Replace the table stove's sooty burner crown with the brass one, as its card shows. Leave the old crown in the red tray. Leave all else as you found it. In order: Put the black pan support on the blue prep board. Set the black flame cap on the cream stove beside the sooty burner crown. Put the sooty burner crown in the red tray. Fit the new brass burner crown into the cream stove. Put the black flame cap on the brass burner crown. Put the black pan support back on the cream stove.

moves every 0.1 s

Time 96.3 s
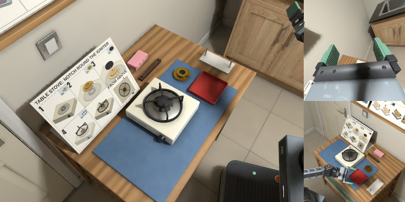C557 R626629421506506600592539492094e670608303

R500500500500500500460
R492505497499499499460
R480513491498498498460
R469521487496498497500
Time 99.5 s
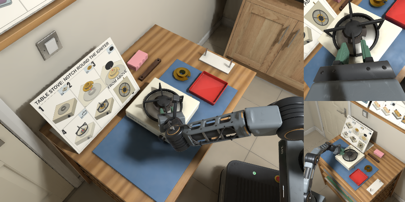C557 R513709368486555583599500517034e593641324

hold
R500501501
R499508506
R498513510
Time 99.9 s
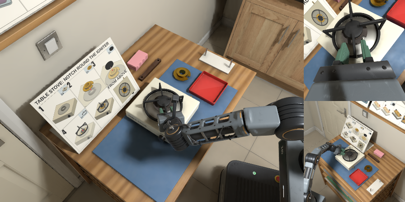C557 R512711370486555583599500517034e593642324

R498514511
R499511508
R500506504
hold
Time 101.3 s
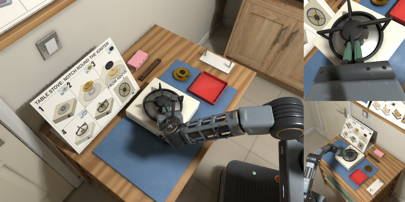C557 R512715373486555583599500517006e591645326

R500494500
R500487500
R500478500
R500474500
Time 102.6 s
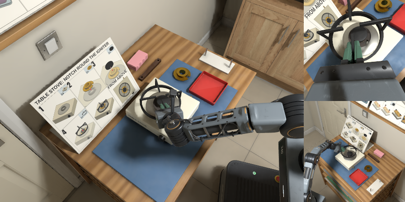C557 R508703367478555581597500526006e595639324

R478498465501483500500
R478498464501482500500
R478499464501482500500
R478499463501482501500
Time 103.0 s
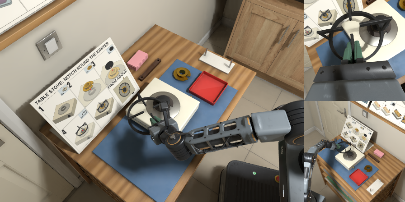C557 R498703352458555572586500551006e595639318

R478499464501482501500
R480501466501482500500
R482504469500483500500
R485515474500487501500
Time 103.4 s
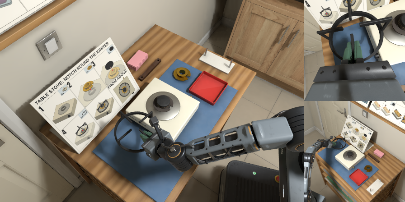C557 R489704336440555558569499572006e595639315

R488527479501491501500
R493540488
R498544496
R501542500
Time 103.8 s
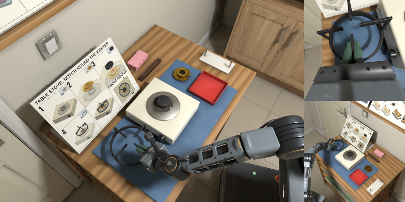C557 R486720330435554553563499578006e589648312

R501534500
R500523500
R501515500500500500500
R501507500
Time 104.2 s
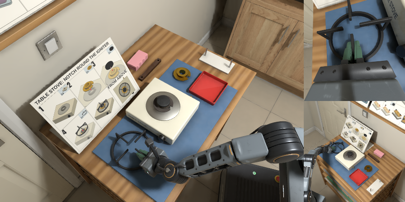C557 R485730330435554553563500578006e586655312

hold
hold
R501503501
R501501501500500500520
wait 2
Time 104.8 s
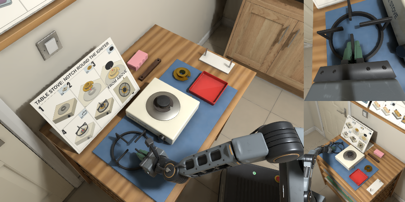C557 R486730330435554553563500578006e587655312

hold
hold
hold
hold
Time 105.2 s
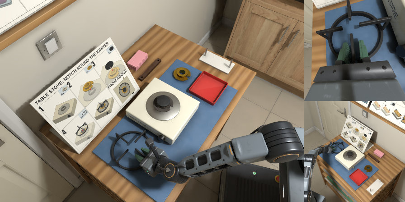C557 R486731331435554553563500578026e587655312

hold
R500497500
R500487500
R500476500
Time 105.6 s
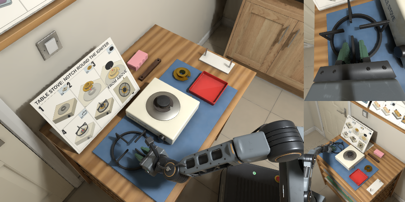C557 R486727331435554553563500578026e587653312

R500464501
R501458504500500500540
R508465518500503500540
R516477533499505499540
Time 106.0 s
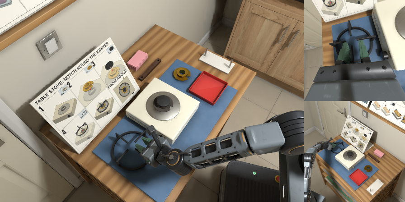C557 R488712336436554555565500576026e592643314

R519486541499506499540
R520490543499507499540
R521491544500507499540
R521492544500507500500
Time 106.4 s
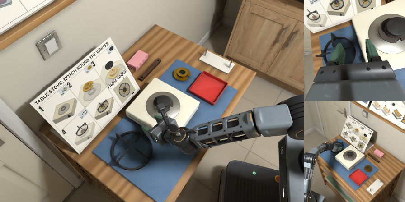C557 R497707355443556560572500569061e597636322

R521492544499508500500
R521492544499508499500
R521493542499508499500
R520496539500508499500
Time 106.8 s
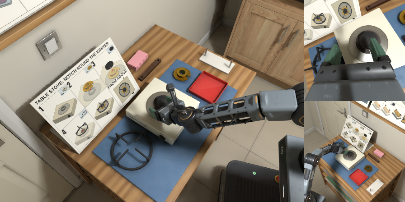C557 R506704374450557565580501560078e601632329

R515500532500505499500
R511504524
R507503513
hold
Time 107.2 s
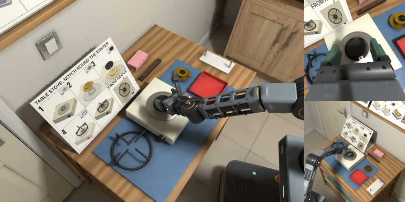C557 R510705383453558567582500558078e603631333

hold
hold
R497508504
R494514508
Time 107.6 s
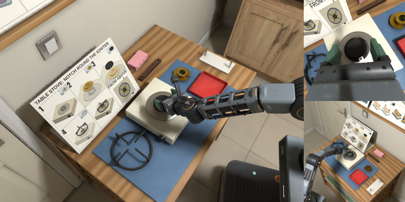C557 R509707384453558567582500558078e602632334

R494515508
R496512505
R498506503
hold
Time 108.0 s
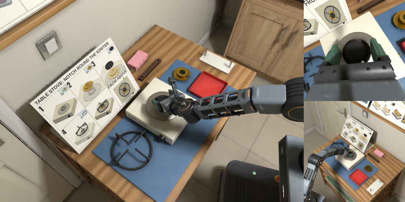C557 R508711386453557567582500558078e599636336

R500500500
R500500500500500500460
R500500500500500500460
R500500500500500500460
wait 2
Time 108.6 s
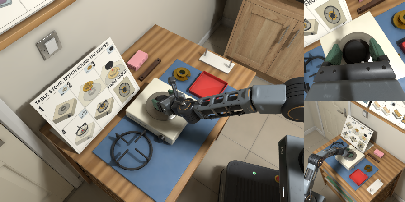C557 R508711386453557567582500558070e599636336

R500500500500500500460
R500500500500500500460
R500500500500500500490
R500499500500500500490
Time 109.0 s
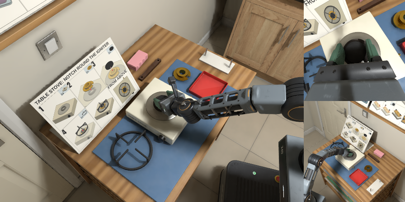C557 R508711386453557567582500558057e599636336

R500495500500500500490
R500491500
R500487500
R500486500
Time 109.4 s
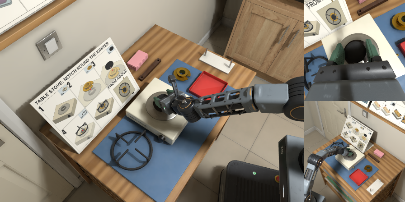C557 R508708386453558567582500558057e600634335

R500491500
R500496500
hold
hold
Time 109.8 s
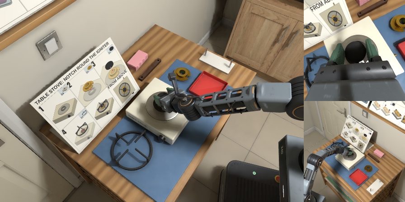C557 R508705386453558567582500558057e601633335

R502496490
R505495477
R507500464
R508508458
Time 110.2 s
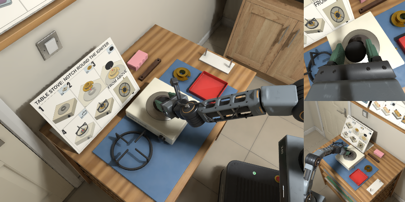C557 R510705377452557567582500558057e603630331

R509514457
R509517460
R506519470
R504520480
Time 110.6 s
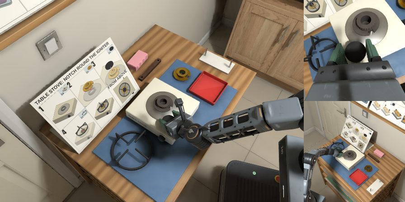C557 R513712360453557567582500558057e602630323

R502518489
R501514496
R501507500
hold
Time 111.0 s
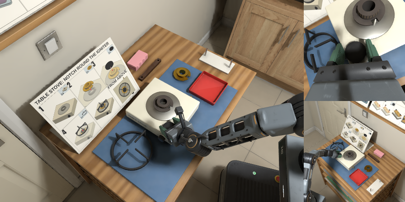C557 R514718357452557567582500558057e600633322

hold
hold
R500500500500500500521
hold
hold
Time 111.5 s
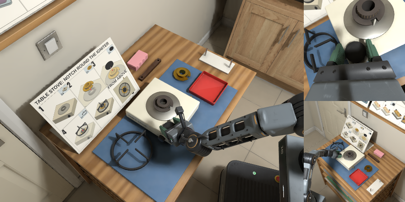C557 R514718357453557567582500558061e600633322

hold
hold
hold
R500498501
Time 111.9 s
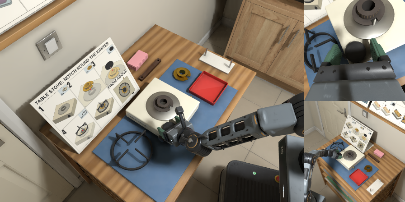C557 R514718357453557567582500558078e600633322

R499489503
R498480508
R497480522499498500500
R495485536499496499500
